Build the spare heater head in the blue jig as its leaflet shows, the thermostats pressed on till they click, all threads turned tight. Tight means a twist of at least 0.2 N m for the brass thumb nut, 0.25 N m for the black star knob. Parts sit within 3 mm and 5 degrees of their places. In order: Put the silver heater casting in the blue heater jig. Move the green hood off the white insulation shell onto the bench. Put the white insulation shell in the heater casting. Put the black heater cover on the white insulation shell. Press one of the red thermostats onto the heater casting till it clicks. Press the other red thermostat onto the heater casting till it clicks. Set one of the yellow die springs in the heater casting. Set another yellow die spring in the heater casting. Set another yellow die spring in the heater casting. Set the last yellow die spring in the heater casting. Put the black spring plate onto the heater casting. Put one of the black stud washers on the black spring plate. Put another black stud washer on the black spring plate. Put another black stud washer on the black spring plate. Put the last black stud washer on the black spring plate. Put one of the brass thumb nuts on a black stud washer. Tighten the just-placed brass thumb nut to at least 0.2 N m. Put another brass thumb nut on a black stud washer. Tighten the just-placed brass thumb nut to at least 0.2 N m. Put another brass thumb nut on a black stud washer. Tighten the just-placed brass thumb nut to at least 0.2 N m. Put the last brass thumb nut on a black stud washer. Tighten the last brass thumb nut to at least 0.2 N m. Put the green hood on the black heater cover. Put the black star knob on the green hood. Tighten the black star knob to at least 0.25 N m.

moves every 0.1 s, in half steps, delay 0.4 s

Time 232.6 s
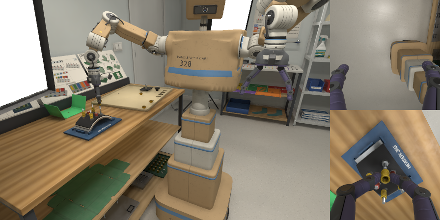C523 R409586490500600500542500409010t500487645i500513646e423487537 L586551405500600500410500543126t500575646i500426647e629472439

R503504502
R502506501
R502508501
R502508501
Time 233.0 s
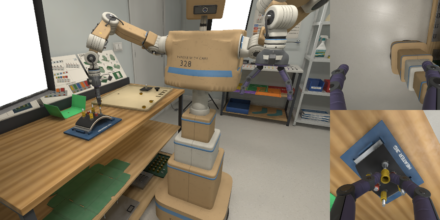C523 R409587490500600500542500409010t500487645i500513646e423488537 L586551405500600500410500543126t500575646i500426647e629472439

R503508502
R503508502
R500508503
R500510503
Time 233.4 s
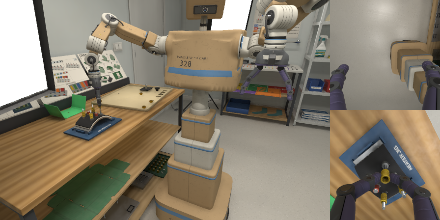C523 R409589490500600500542500409010t500487645i500513646e423489536 L586551405500600500410500543126t500575646i500426647e629472439

R502510501
R503508502
R502508501
R503508502
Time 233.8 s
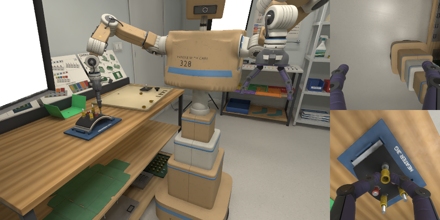C523 R409591491500600500542500409010t500487645i500513646e422490536 L586551405500600500410500543126t500575646i500426647e629472439

R502508501
R502508501t500512495i500484494
R502510501
R503510502
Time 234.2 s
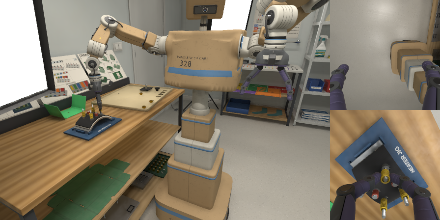C523 R409594491500600500542500409010t500487645i500513646e422492535 L586551405500600500410500543126t500575646i500426647e629472439

R502506501
R502502501
hold
hold
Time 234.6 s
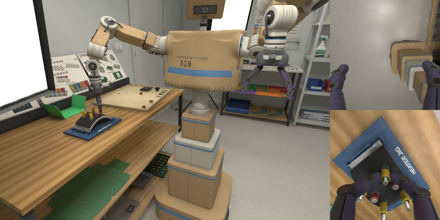C523 R409597491500600500542500409010t500487645i500514646e421493534 L586551405500600500410500543126t500575646i500426647e629472439

Rt500506498i500491497
Rt500501500i500499500
Rt500498500i500502500
Rt500496500i500504500
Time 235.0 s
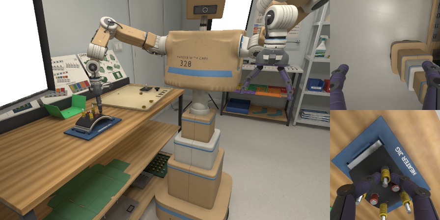C523 R409597490500600500542500409010t500487645i500514646e421494534 L586551405500600500410500543126t500575646i500426647e629472439

Rt500496500i500504500
Rt500497500
Rt500497500i500502500
Ri500502500
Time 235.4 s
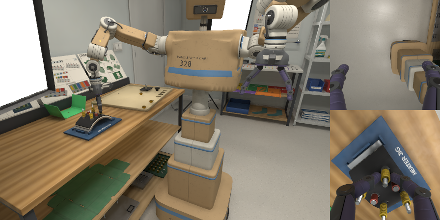C523 R409597490500600500542500409016t500484645i500517646e421494534 L586551405500600500410500543126t500575646i500426647e629472439

R503488502t500498500
R503470502
R501452506
R502438511500498500500
R502440531500490500500t500496500i500504500
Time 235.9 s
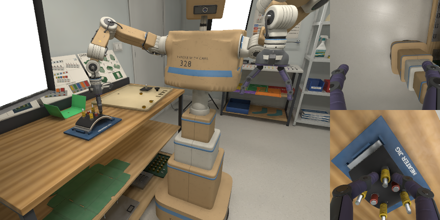C523 R409597491500600500542500409023t500480646i500520647e421493534 L586551405500600500410500543126t500575646i500426647e629472439

R500448560500480500500
R499464584500474500500i500503500
R498476600501468498500
R497488608503466500500
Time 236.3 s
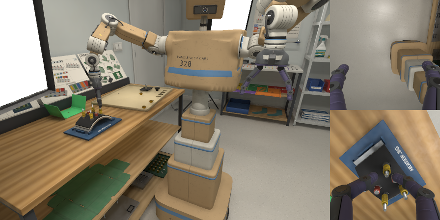C523 R409586493500600500544500410025t500479646i500521647e423487540 L586551405500600500410500543126t500575646i500426647e629472439

R498494610503464500500
R499496609502464501500
R500498610502464501500e521512593
R500498610503464500500e534488578
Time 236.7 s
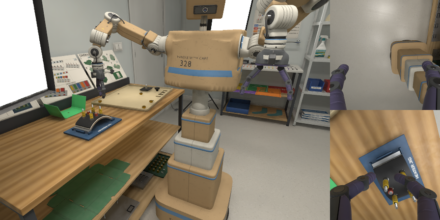C523 R408581512500600499562499422031t500476646i500524647e422486561 L586551406500600500410500543126t500575646i500426647e629472439

R499496612503466500500e544470568
R499496609502466501500
R500498604502468501500
R500498590502472501500
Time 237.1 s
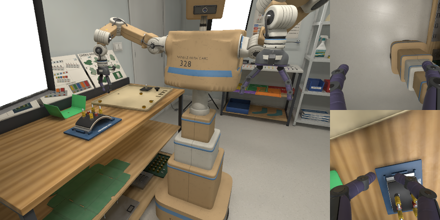C523 R408581534500600499580499440032t500476646i500524647e426489581 L586550406500600500410500543126t500575646i500426647e629472439

R503498567503478500500
R502496541503486500500
hold
hold
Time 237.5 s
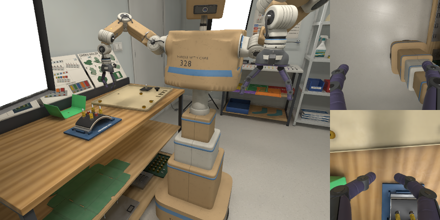C523 R407581557500600499592499462032t500476646i500524647e436483593 L586550406500600500410500543126t500575646i500426647e629472439

hold
R503498502 B498500500
B492500500
B483500500
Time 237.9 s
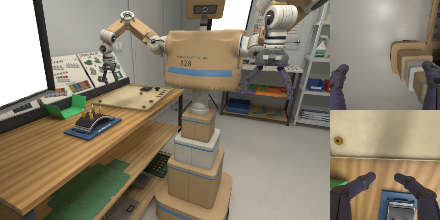C523 R407581560501600500594499466032t500476646i500524647e439481595 L585551405500600500410500543126t500575646i500426647e628472439

B473500500
B464499501
B456499501
B448499501
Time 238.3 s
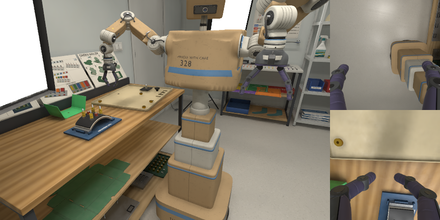C523 R409581564501600500594499466032t500476646i500524647e440481598 L587551409500600501410500543126t500575646i500426647e630472442

B442499500
B436499500
B432499501
B429499501
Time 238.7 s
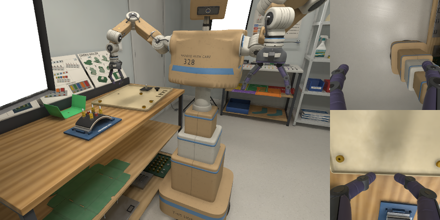C523 R416581579501600500594499466032t500476646i500524647e448481614 L595550425500600500410500543126t500575646i500426647e638472458

B427499501
B426499500
B427499500
B430499501
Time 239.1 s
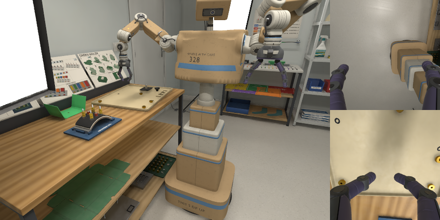C523 R428581604501600500594499466032t500476646i500524647e459481638 L606550450500600500410500543126t500575646i500426647e649472483

B433500501
B438500501
B444499500
B453499500
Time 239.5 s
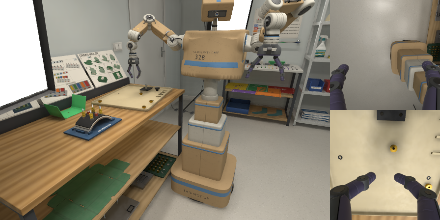C523 R440581631501600500594499466032t500476646i500524647e471481665 L619550477500600500410500543126t500575646i500426647e662472510

B460499500
B469500501
B479500501
B489500500
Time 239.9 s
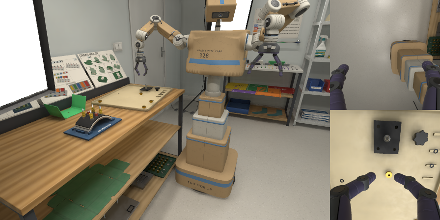C523 R450581652501600500594499466032t500476646i500524647e481481686 L629550499500600500410500543126t500575646i500426647e672472532

hold
hold
hold
hold
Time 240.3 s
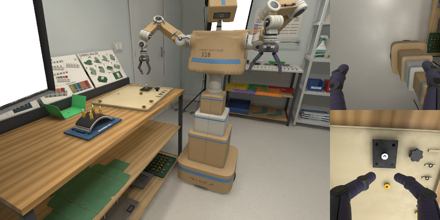C523 R454581660501600500594499466032t500476646i500524647e485481695 L634550507500600500410500543126t500575646i500426647e676472540

hold
hold
hold
hold
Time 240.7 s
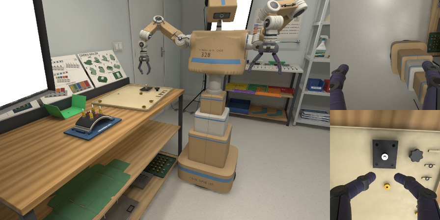C523 R454581660501600500594499466032t500476646i500524647e485481695 L633551507500600500410500543126t500575646i500426647e676472541

R503516502
R504538505
R504558508
R504568508
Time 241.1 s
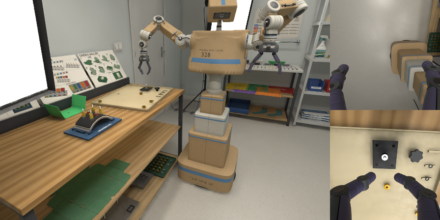C523 R454581660501600500594499466032t500476646i500524647e485481695 L633551507500600500410500543126t500575646i500426647e676472541

R505574506
R505572506500500503500
R504564505
R503554502
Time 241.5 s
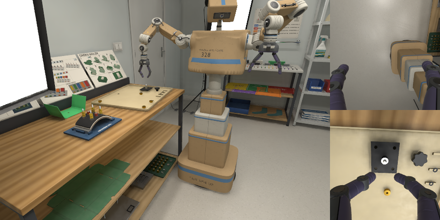C523 R454592661501600500594499466032t500476646i500524647e481487694 L633551507500600500410500543126t500575646i500426647e676472541

R503540502
R503528502
R504514501
hold
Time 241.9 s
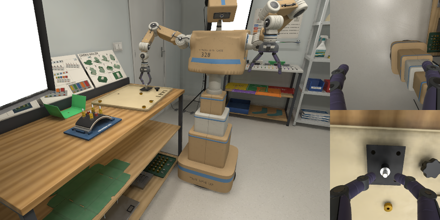C523 R454607662500600500594500466032t500476646i500524647e475496693 L633551507500600500410500543126t500575646i500426647e676472541

hold
R502496501t500504500i500495500
hold
Rt500504500i500495500
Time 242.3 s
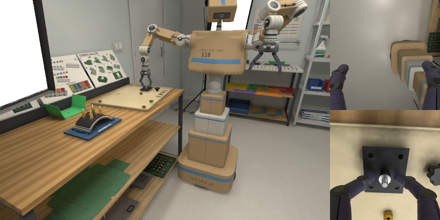C523 R455611662500600500594500466032t500476646i500524647e474498692 L633551507500600500410500543126t500575646i500426647e676472541

Rt500504501i500495500
Rt500504500i500495500
Rt500504500i500495500
Rt500505500i500498500
Rt500513495i500482492
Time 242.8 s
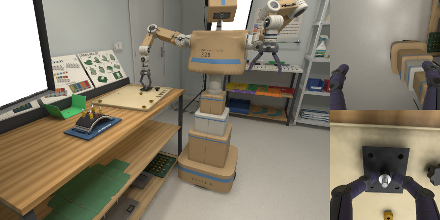C523 R455611662500600500594500466021t500480646i500519647e474498692 L633551507500600500410500543126t500575646i500426647e676472541

Rt500525487i500464479
Rt500533479i500453465
Ri500454466
Rt500530482i500456469
R502492501t500524487i500462477
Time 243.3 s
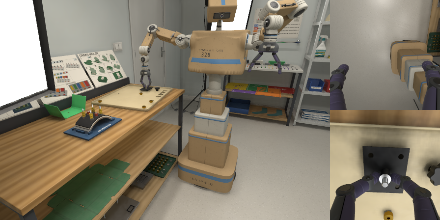C523 R454611662500600500594500466014t500485646i500515646e474498692 L633551507500600500410500543126t500575646i500426647e676472541

R502476501t500518491i500469484
R503452500t500514494i500475489
R503422500
R501396496t500519492i500471485
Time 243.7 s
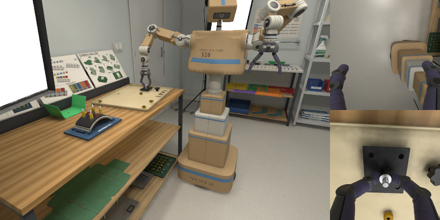C523 R455611662500600500594500466013t500486645i500515646e474498692 L633551507500600500410500543126t500575646i500426647e676472541

R502388481t500522489i500466481
R501392461500502500500t500526486i500462477
R499412437498504499500t500529484i500459473
R498434416500504497500t500532481i500456468
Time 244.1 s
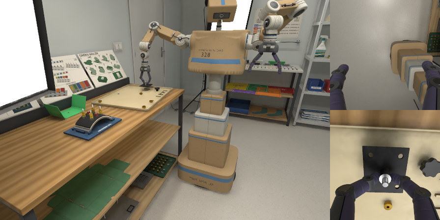C523 R454594661499600500594501466013t500485646i500515646e479489694 L633550507500600500410500543126t500575646i500426647e676472541

R498458396501504498500t500533480i500454466
R498478389500504500500
R498490386497506500500t500532480
R498494389497506500500
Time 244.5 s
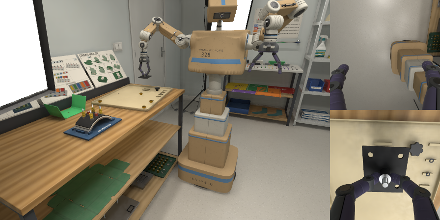C523 R454578647500600500593500464012t500485645i500515646e480484690 L633550507500600500410500543126t500575646i500426647e676472541

R499494384497506500500
R499494384497504500500
R499494387497504500500
R498494392
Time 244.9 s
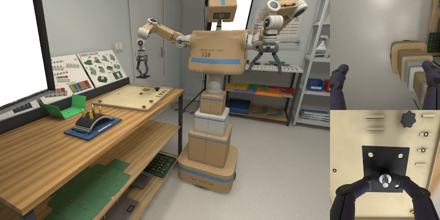C523 R453577624500600501592500460012t500486645i500515646e471487673 L633550507500600500410500543126t500575646i500426647e676472541

R499492414497502500500
R500492440
R501492468
hold
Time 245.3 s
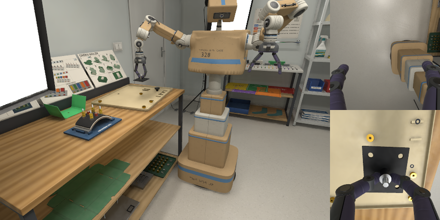C523 R452578601501600501591500458012t500486645i500515646e470483650 L633551507500600500410500543126t500575646i500426647e676472541

hold
hold
R502494501499500502500
B502500500
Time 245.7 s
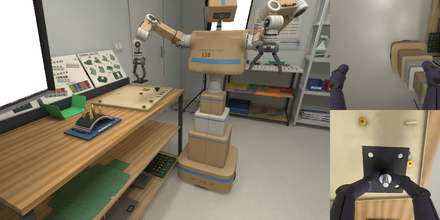C523 R452577595501600501590500457012t500486645i500515646e471483642 L633550507500600500410500543126t500575646i500426647e676472541

B505500500
B509500500
B514500500
B518500500
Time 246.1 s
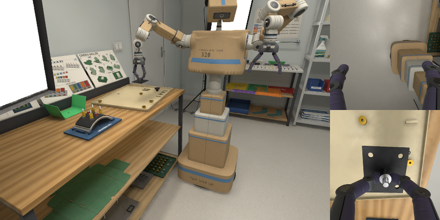C523 R451577595500600500590500457012t500486645i500515646e471483642 L633550507500600500410500543126t500575646i500426647e676472540

B521500500
B525500500
B529500500
B532500500
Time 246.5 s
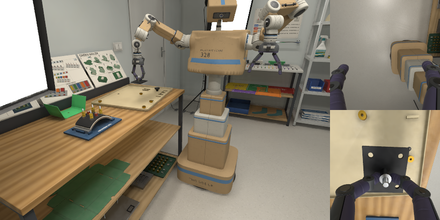C523 R449577589500600500590500457012t500486645i500515646e469483637 L630551501500600500410500543126t500575646i500426647e674472536

B536500500
B538500500
B541500500
B543500500
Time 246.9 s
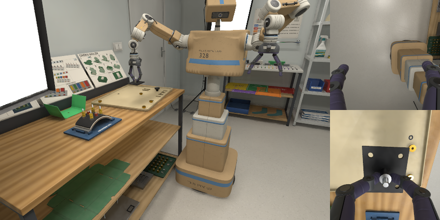C523 R443577578500600500590500457012t500486645i500515646e464483627 L625551490500600500410500543126t500575646i500426647e669472525

B544500500
B547500500
B548500500
B549500500
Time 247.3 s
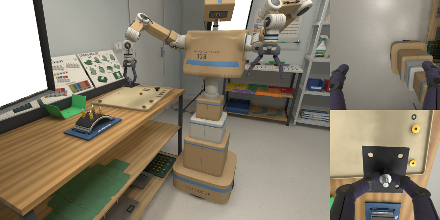C523 R437577565500600500590500457012t500486645i500515646e457483612 L619551476500600500410500543126t500575646i500426647e662472510

B549500500
B550500500
B549500500
B549500500
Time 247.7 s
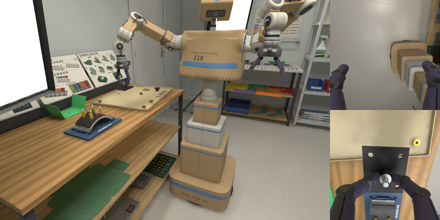C523 R427577544500600500590500457012t500486645i500515646e448483594 L609551456500600500410500543126t500575646i500426647e653472492

B548500500
B548500500
Rt500531482i500453465 B546500500
B545500500
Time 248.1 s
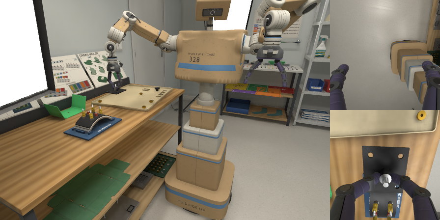C523 R420577528500600500590500457012t500486645i500515646e440483576 L602551440500600500410500543126t500575646i500426647e645472474

B541500500
B538500500
B536500500
B534500500
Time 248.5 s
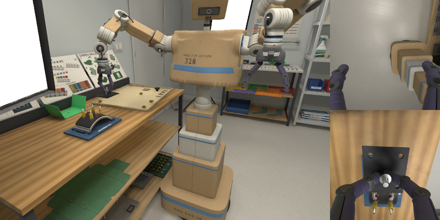C523 R411577511500600500590500457012t500486645i500515646e431483558 L593551422500600500410500543126t500575646i500426647e637472456

B531500500
B527500500
B523500501
B520500501
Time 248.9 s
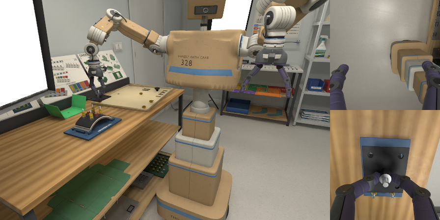C523 R404577496500600500590500457012t500486645i500515646e425483545 L586550407500600500410500543126t500575646i500426647e630472443

B515500500
B512500500
B507500500
hold
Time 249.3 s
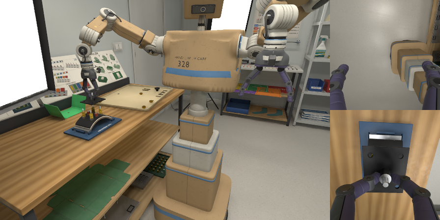C523 R401577488500600500590500457012t500486645i500515646e420483535 L583551400500600500409500542126t500575646i500426647e626472434

hold
hold
hold
hold
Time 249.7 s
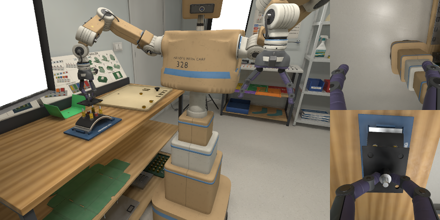C523 R399577485500600500590500457012t500486645i500515646e419483532 L581551397500600500409500542126t500575646i500426647e625472431

R500508503498500499500
R501520506500502497500
R500526507500502497500
R501520506498500496500
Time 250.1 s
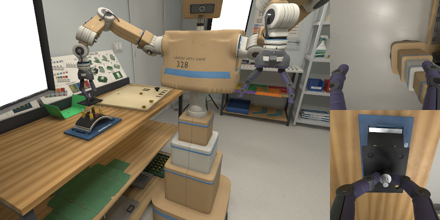C523 R399577485500600500590500457012t500486645i500515646e419483532 L581551397500600500409500542126t500575646i500426647e624472431

R500508503
hold
hold
R503494502
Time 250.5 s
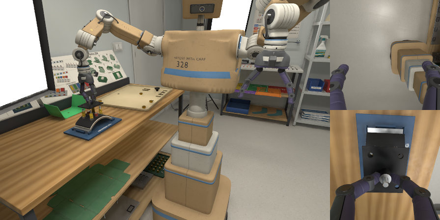C523 R399583486503600499590497457012t500486645i500515646e417486532 L581551397500600500409500542126t500575646i500426647e624472431

hold
R503496502
R503498502502502501500
R504500501
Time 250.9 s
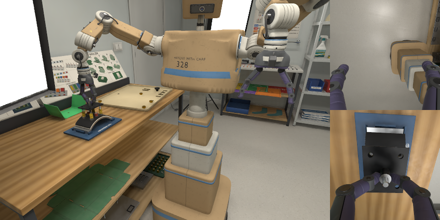C523 R399584486503600499590497457012t500486645i500515646e417486532 L581551397500600500409500542126t500575646i500426647e624472431

R504502501
R503502502
R503502502
R502502501
R502502501
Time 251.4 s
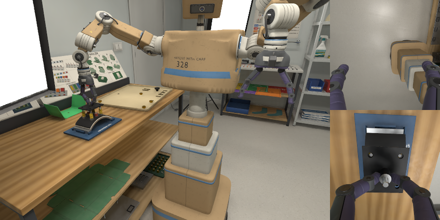C523 R399585486502600500590498456012t500486645i500515646e417487532 L581551397500600500409500542126t500575646i500426647e624472431

R503502502
R503504502
R503506502
R502506501
